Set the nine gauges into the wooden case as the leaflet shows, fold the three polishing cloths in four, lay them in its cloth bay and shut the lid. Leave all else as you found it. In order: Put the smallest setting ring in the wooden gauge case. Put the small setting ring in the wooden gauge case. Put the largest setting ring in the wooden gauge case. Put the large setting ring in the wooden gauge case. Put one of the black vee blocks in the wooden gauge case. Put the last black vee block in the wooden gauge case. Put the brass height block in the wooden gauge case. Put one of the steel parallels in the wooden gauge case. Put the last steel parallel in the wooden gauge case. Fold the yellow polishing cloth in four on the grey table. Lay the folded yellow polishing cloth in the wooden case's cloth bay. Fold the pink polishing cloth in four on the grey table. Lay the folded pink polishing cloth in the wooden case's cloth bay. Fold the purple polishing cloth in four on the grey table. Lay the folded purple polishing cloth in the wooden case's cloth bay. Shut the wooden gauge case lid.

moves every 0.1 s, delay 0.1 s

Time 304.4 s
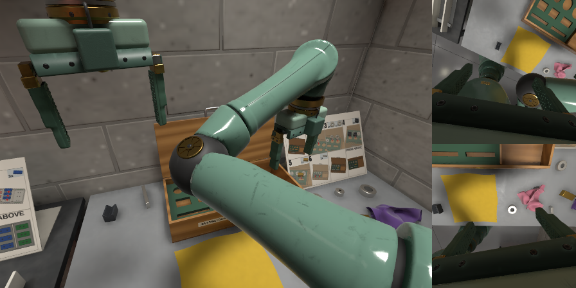C531 R546576351500600500586500552110e493549311 L466535311500600501586499551110e427497252 E469531

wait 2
L502500500500500499500
L504500500501499497500
R500499499 L506501500501498495500e495501499
R500499499 L508501500501497492500e494500498
L511500501501496490500e493501498
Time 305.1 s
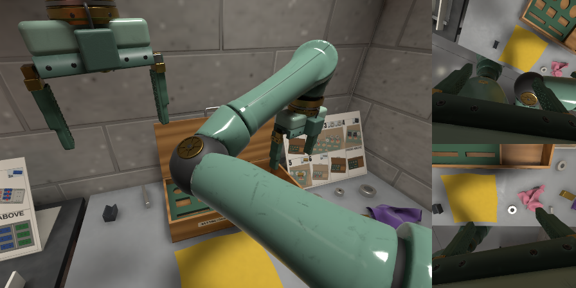C531 R546576351500600500586500552110e493549311 L469535311507600502585493553110e426497252 E469531

L514499501501495488500e490503498
L518498501501493485500e488504498
L522497500501492482500e486504497
L525493500500490479500e484505497
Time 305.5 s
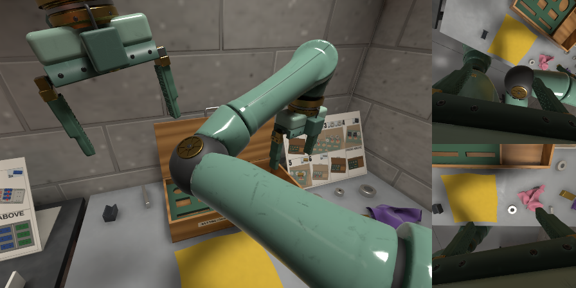C531 R546576351500600500586500551110e493549311 L475535312524597504578478559110e421498251 E469531

L527488500498488476500e483505496
L528483500496485472500e481506496
L529477500493483469500e480508495
L528469500490481467500e479509493
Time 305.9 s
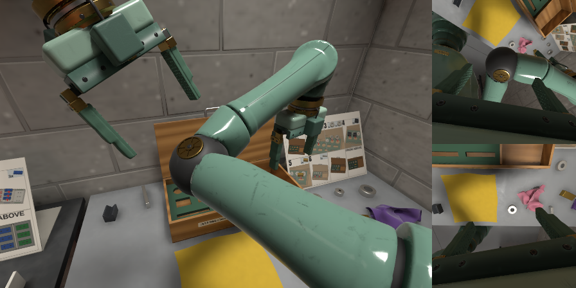C531 R546577351500600500586500552110e493550311 L486530312555583508554457573110e414501249 E469531

L524463501487479465500e479509493
L520455503482477461500e477511493
L512450506478476459500e476512492
L502447510473475457500e476513491
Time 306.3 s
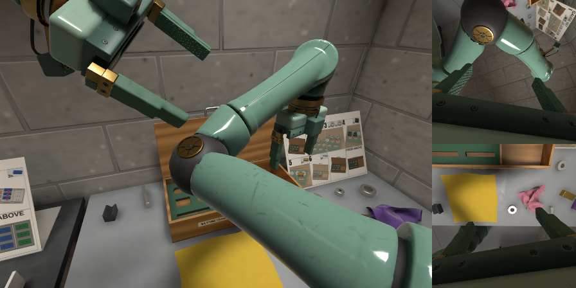C531 R546576351500600500586500552110e493549311 L495514313586548516506461592110e406504246 E469531

L491446515469475455500e475515490
L478448520465476453500e475517490
L463455525461476451500
L449466531458477449500
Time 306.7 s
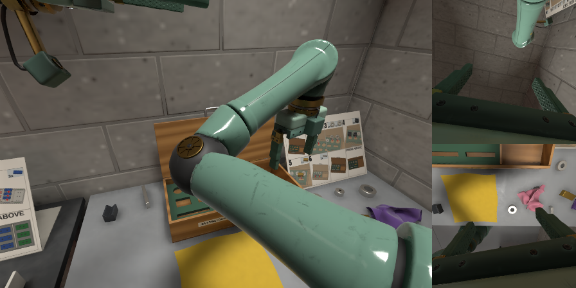C531 R546576351500600500586500552110e493549311 L488490322591496541461528588110e396510242 E469531

L436480535456477448500
L426498535455478448500
L420516532455479447500
L416534527454478446500
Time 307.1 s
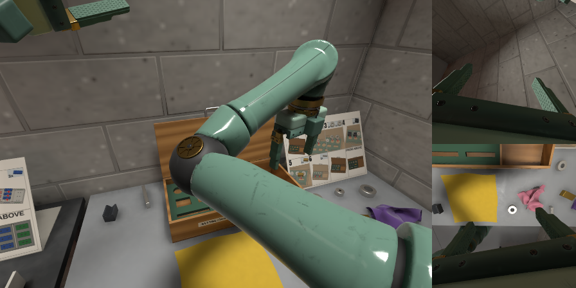C531 R546576351500600500586500552110e493549311 L462487335565477573482588544110e385521236 E469531

L416551520455478447500
L419566510456477448500
L427577498457476451500e482530479
L436584485458475454500e485525478
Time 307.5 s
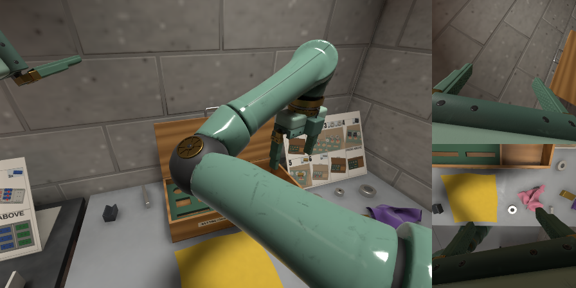C531 R546576351500600500586500552110e494549311 L429509342526499597550586488110e377533228 E469531

L447586473460475458500e487523477
L456585461461475462500e488522475
L465582452462475467500e490521476
L472575445464476472500e492519476
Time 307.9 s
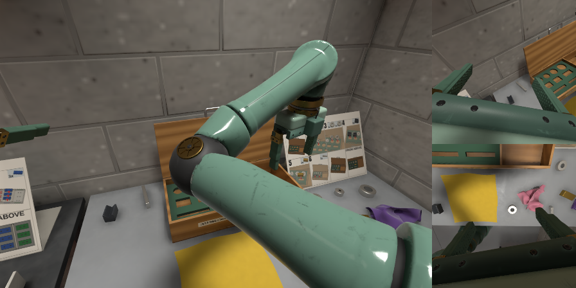C531 R546576351500600500586500551110e493549311 L407545329505545589593530480110e372543218 E469531

L479567440465476476500e494517478
L484560436467477480500e495514477
L488550437470479484500e497512480
L490542438471481488500e497511480
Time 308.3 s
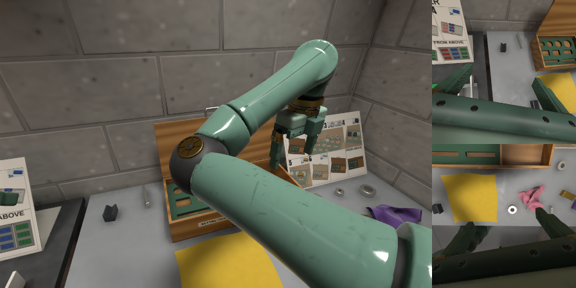C531 R546576351500600500586500552110e493549311 L398572305501580560600494507110e369550208 E469531

L491535440473483491500e498509481
L493528444476485494500e498507481
L494522448479487496500e499506483
L495517454481489497500e500505487
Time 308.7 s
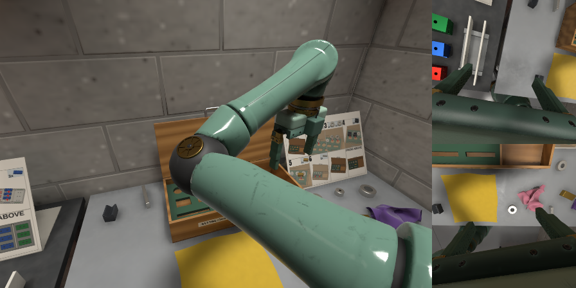C531 R546576351500600500586500551110e493549311 L395585281501596529594489534110e369553199 E469531

L495512461484491498500e500504488
L496509466487492499500e500503488
L497508471489494500500e500503489
L497505477491496501500e500501492
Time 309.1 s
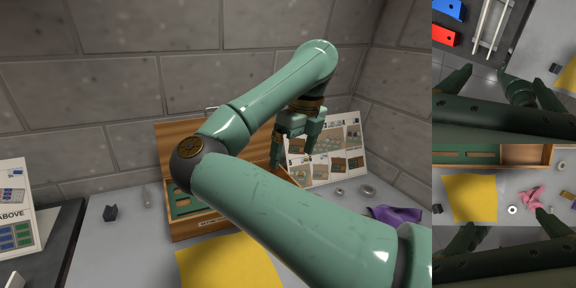C531 R546576351500600500586500551110e494549311 L393590265501600509588495547110e369555194 E469531

L498503483493497501500e500501495
L499502489495497500500e500501497
L499501494
hold
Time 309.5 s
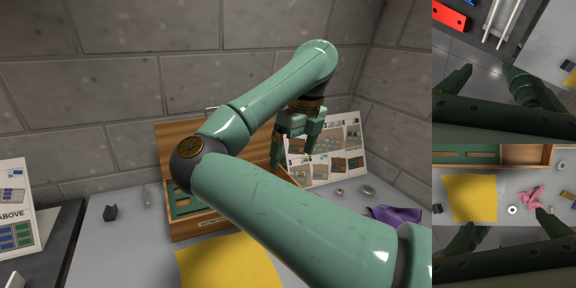C531 R546576351500600500586500552110e493549311 L392592259500600500586499551110e369555192 E469531

hold
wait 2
R501499500
R502498500500500499500
R504497500500501497500
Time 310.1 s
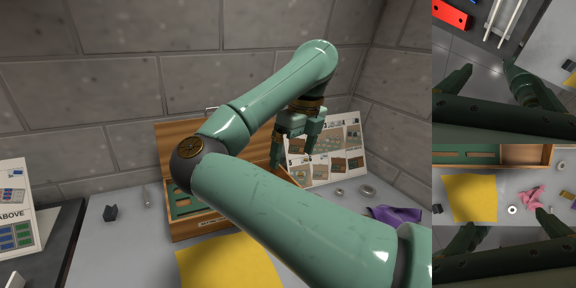C531 R546576351501600500586499552110e494549311 L392592259500600500586500551110e369555192 E469531

R506495501501501495500
R507494502501501494500
R508492502501501493500
R509491502501502491500
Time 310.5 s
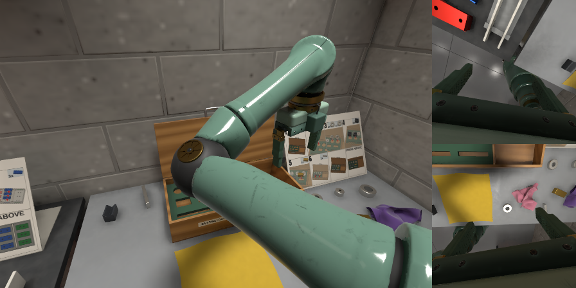C531 R549574352509600501586491550110e494551311 L392592259500600500586500551110e369555192 E469531

R510489503502502490500
R511487504502502489500
R512484504502502487500
R511482504502502485500
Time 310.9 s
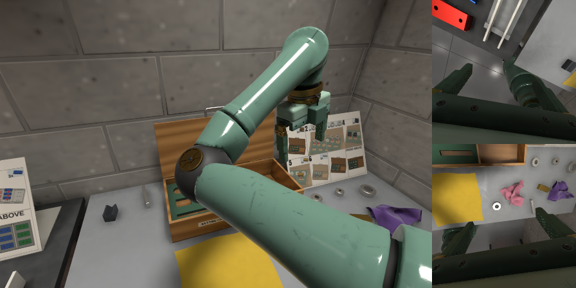C531 R553568354525597503585476547110e495555312 L392592259500600500586500551110e369555192 E469531

R510481504503503484500
R509479504503503482500
R508476504504502481500
R505473504505502479500
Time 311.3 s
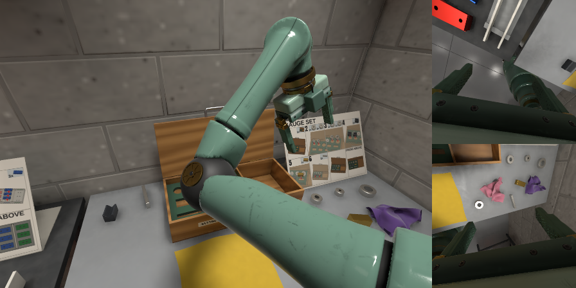C531 R557559355549587506578454542110e497561312 L392592259500600500586500551110e369555192 E469531

R502471504505502478500
R498470504505502477500
R493469504506501475500
R487468503507501473500
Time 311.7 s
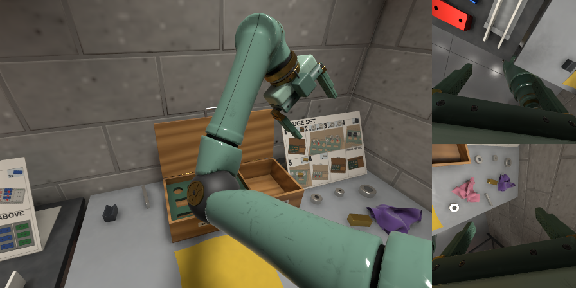C531 R556547357575566510559427536110e499569312 L392592259500600500586500551110e369555192 E469531

R482467502508500472500
R478468501508499472500
R474469500508498470500
R472470497507499467500
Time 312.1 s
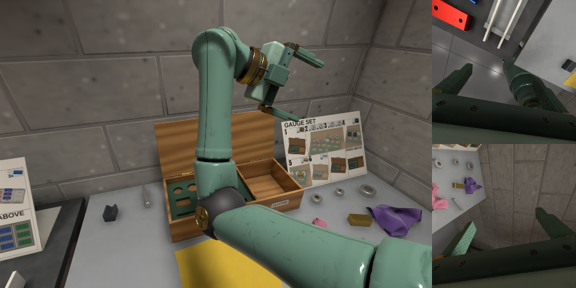C531 R547533358594528517523406527110e503579311 L392592259500600500586500551110e369555192 E469531

R474472493505500466500e527528504
R477474488502503464500e539528510
R482478485499506462500e549526514
R485483482496510463500e556523514
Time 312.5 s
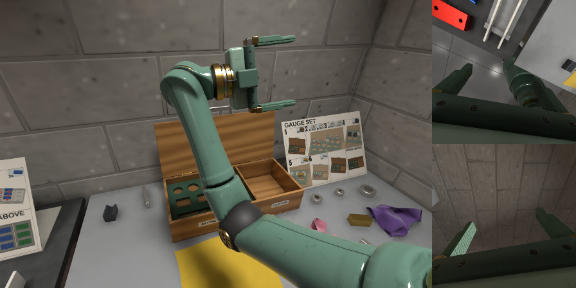C531 R536523354596478514475406523110e518590314 L392592259500600500586500551110e369555192 E469531

R486489481494513464500e561517514
R486497481494515466500e563512512
R484505482494517465500e567507509
R482512483494518465500e568501505
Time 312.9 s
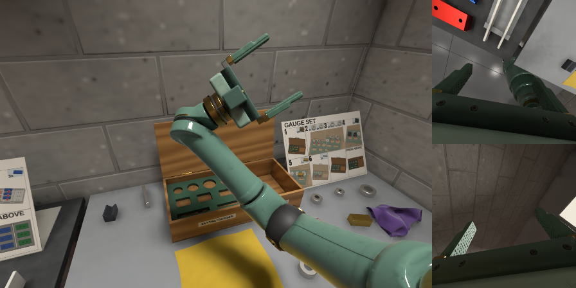C531 R529521346575434501439432540110e544596318 L392592259501600500586499551110e369555192 E469531

R482518484496518466500e567494503
R484522484499517466500e567487501
R488523485503514466500e565479500
R493523486506511465500e564471499
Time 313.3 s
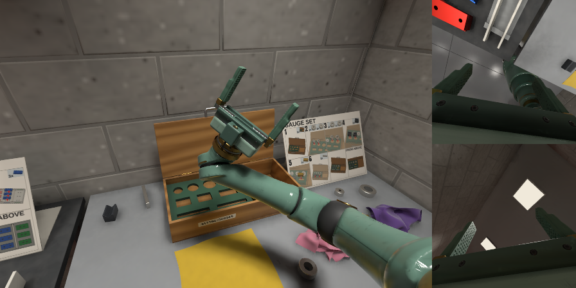C531 R522531340533406491424468557110e571591319 L392592259500600500586499551110e369555192 E469531

R499521488509507466500e561463497
R505518491510504466500e556456495
R508515495509504465500e553451490
R505514500506509463500e549450485
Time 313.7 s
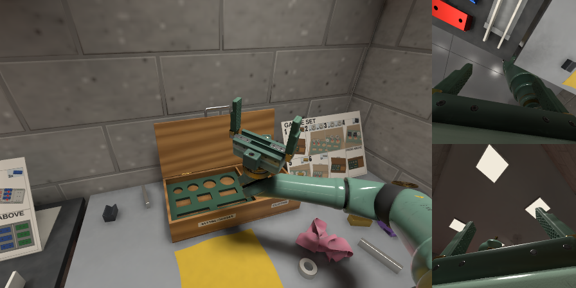C531 R522539336483404479421501561110e595574316 L392592259501600500586500551110e369555192 E469531

R493508509501515466500e536458485
R477502518497519473500e521471490
R465498525494520479500
R459497528492518482500
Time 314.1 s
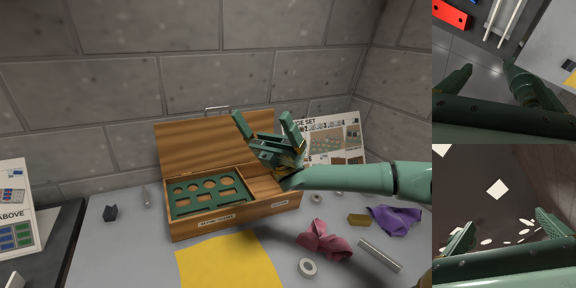C531 R514541343442419491444531577110e605561312 L392592259500600500586500551110e369555192 E469531

R458498528490516482500
R459501525489513482500
R460506521487510481500
R460510517486507480500
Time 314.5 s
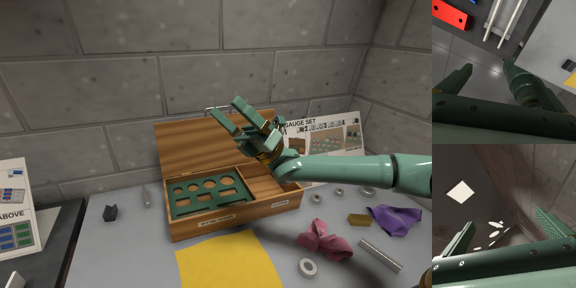C531 R497543353423438514470555578110e603560314 L392592259500600500586500551110e369555192 E469531

R462514511486504479500
R464518504486501478500
R467521495486498477500
R470523487486495476500
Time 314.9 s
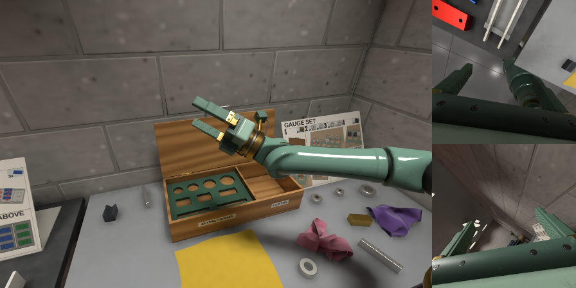C531 R482550356409469526493575566110e601559316 L392592259500600500586500551110e369555192 E469531

R474525479486492476500
R479527473487490476500e494501506
R484529469488488476500
R491530468490488476500
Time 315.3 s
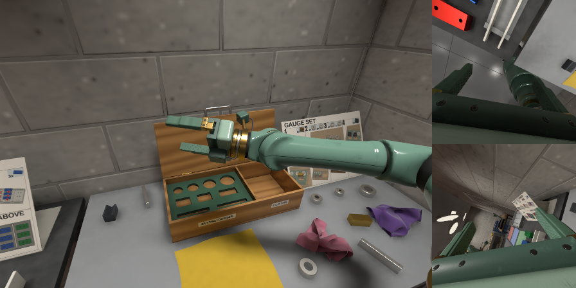C531 R474562346401506515513585552110e598559318 L392592259500600500586500551110e369555192 E469531

R497529468490488476500
R503529470491489476500
R509529473492490476500e495499504
R514528478492492476500e494501504
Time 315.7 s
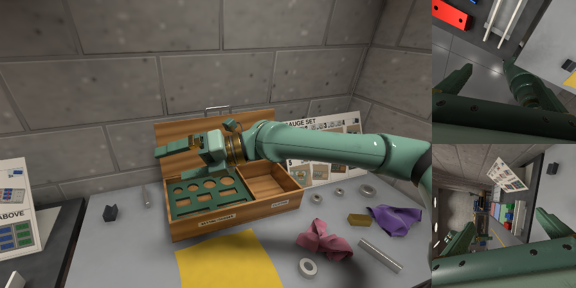C531 R475574334408540498535583544110e597557320 L392592259500600500586500551110e369555192 E469531

R519527482493493476500e496500503
R522524485495494476500e494498504
R524522489496496477500e494498504
R525520492497497478500e494498504
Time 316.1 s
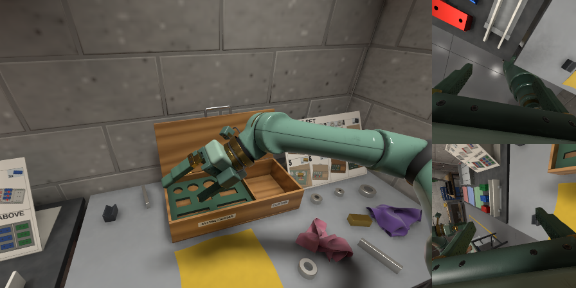C531 R484585328427567487557571541110e595557321 L392592259500600500586500551110e369555192 E469531

R527517495498497479500e496499503
R528514497499497480500e496499503
R528512499500498481500e495498503
R527509501501498482500e495499503
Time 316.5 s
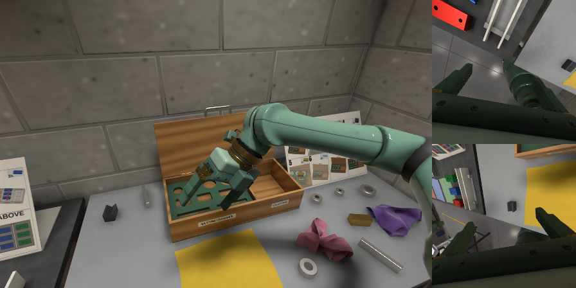C531 R495591326449585484574552543110e594556322 L392592259500600500586500551110e369555192 E469531

R526507502502498483500e495499503
R525505504503499484500e495499503
R523503505503499485500e496499503
R522502506503499487500e497499502
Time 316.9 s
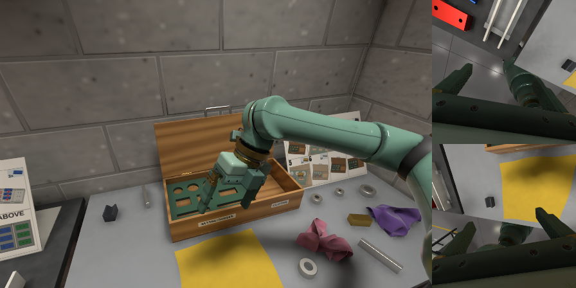C531 R506594328470594486583533546110e593556323 L392592259500600500586500551110e369555192 E469531

R520501507504499488500e497499502
R518500508504499489500e495499503
R516499508504499490500e495499503
R514498507504499491500e497499502
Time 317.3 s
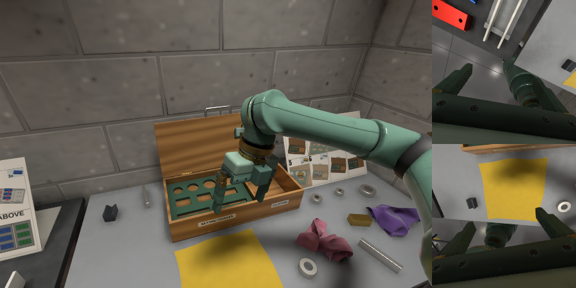C531 R514594331486599491586517549110e592555323 L392592259500600500586500551110e369555192 E469531

R513497506504499493500e498499501
R512498506504499494500e500499500
R510498505504499494500e499499501
R508498505503500495500e499499501
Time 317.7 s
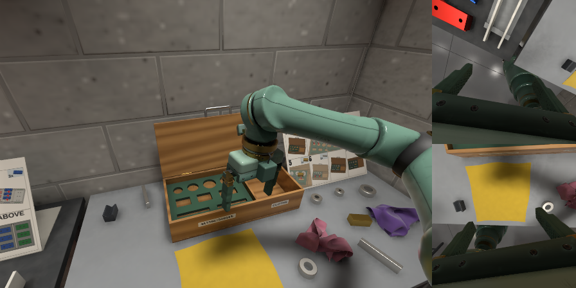C531 R518593334495600497586506550110e591555324 L392592259500600500586500551110e369555192 E469531

R506498504502500496500e499500501
R505498504502499497500e498500501
R504499502502499498500
R502499501
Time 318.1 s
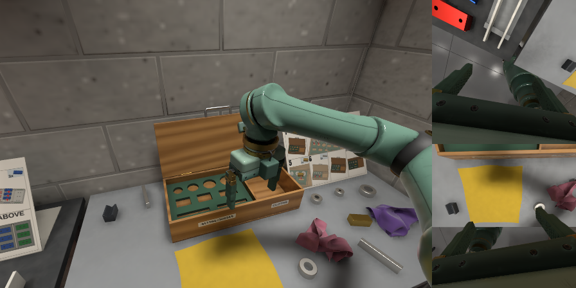C531 R521592335499600500586501551110e591555324 L392592259500600500586500551110e369555192 E469531

hold
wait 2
E499506
E497527
E493558
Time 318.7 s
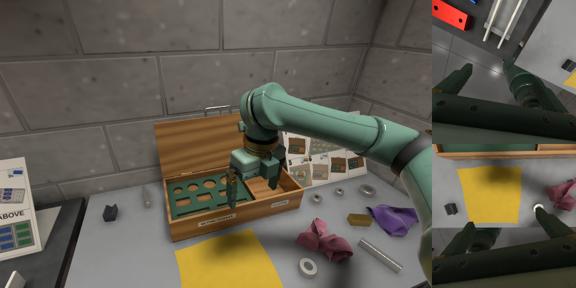C532 R520592336500600500586500551110e590554324 L392592259500600500586500551110e369555192 E469532

E489588
E487603
E488596
E492569
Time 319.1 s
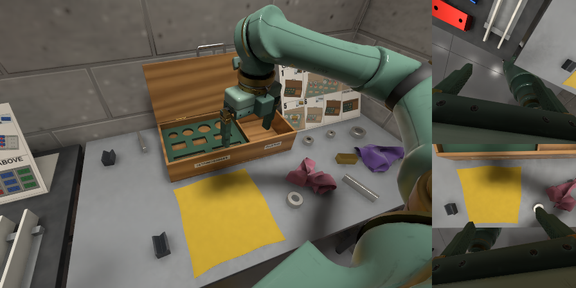C554 R515583340500600500583500556110e585545332 L390583257500600500583500556110e371546189 E466554

hold
hold
hold
hold
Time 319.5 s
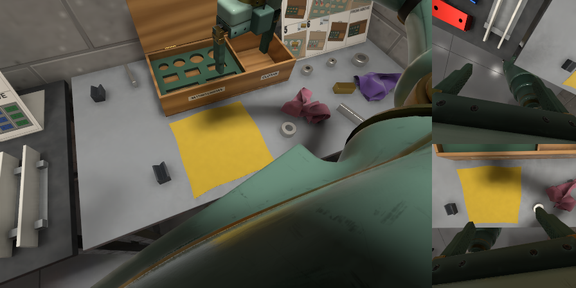C562 R513580342500600500582500557110e584543335 L390580257500600500582500557110e371543189 E465562

hold
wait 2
B502495501
B506484504
B512471507
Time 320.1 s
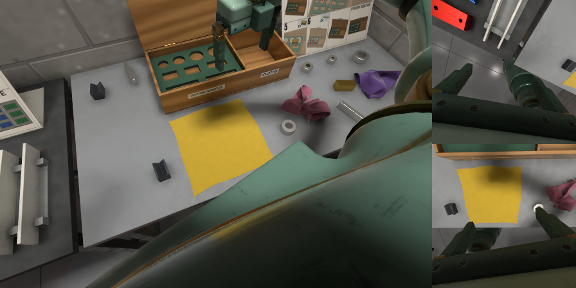C562 R513580342500600500582500557110e585543338 L390581257501600500582499557110e373543191 E465562

B517459510
B521450512
B523446514
B523445514
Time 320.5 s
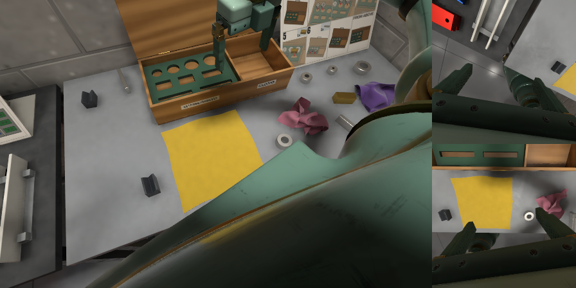C562 R513580342500600500582500557110e585543338 L390580257500600500582500557110e373543191 E465562

B521450512
B517457510
B513468508
B507483504
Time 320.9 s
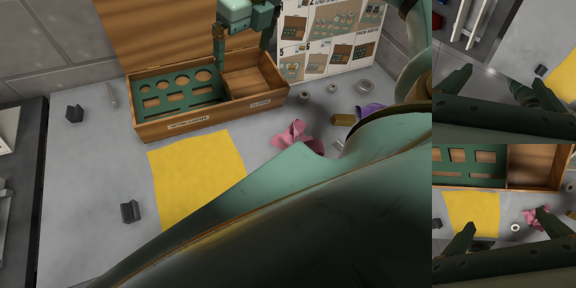C562 R513581342499600500582501557110e584543336 L390580257500600500582500557110e372543189 E465562

hold
hold
R500499498
hold
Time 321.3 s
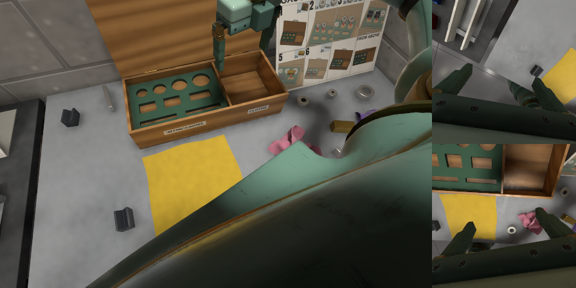C562 R513580342500600500582500557110e584543336 L390581257500600500582499557110e372543189 E465562

hold
hold
hold
hold
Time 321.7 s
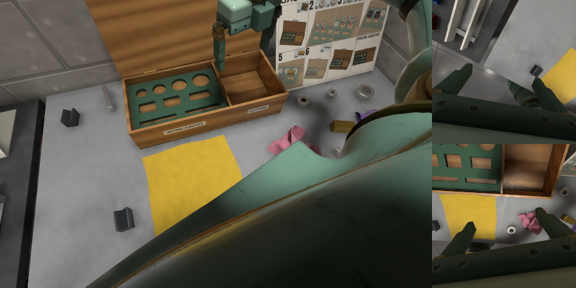C562 R513580342500600500582500557110e584543335 L390580257500600500582500557110e371543189 E465562

hold
E498497
E491480
E481455
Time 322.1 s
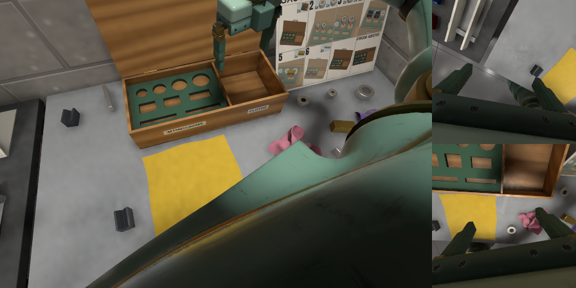C562 R513581342500600500582500557110e584543335 L390581257500600500582500557110e371543188 E465562

E473435
E473435
E481454
hold
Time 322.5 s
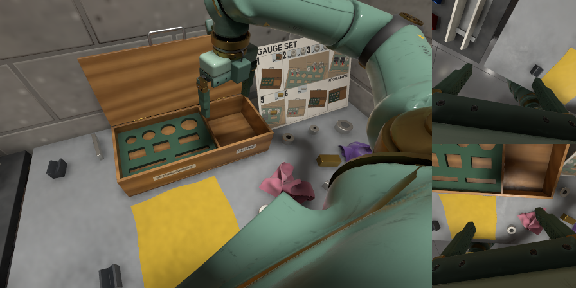C547 R501586340500600500575500566110e572548340 L388586241500600500575500566110e377549172 E459547

hold
hold
hold
hold
hold
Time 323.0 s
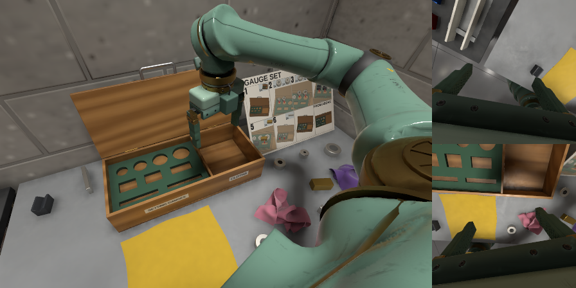C545 R500587339500600500575500567110e571549341 L387587240500600500575500567110e377549170 E458545

R517509508500502500460
R533518517500503500460
R543523521500504500465
R543522521501504500500
